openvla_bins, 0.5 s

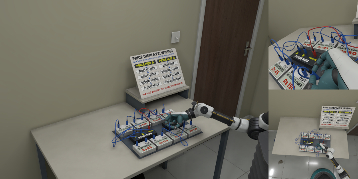R 202 225 1495, -54 78 -32, -79 -34 52, 1, tips 17 35 107, 18 56 109, 7 45 62, -11 43 55, -22 42 51. Base. Camera 899, 2 -91 -42

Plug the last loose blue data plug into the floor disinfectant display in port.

172 70 116 162 142 112 0 128 129 128 128 127 128 128 127 129 128 128 128 128 128 128 128 128 128
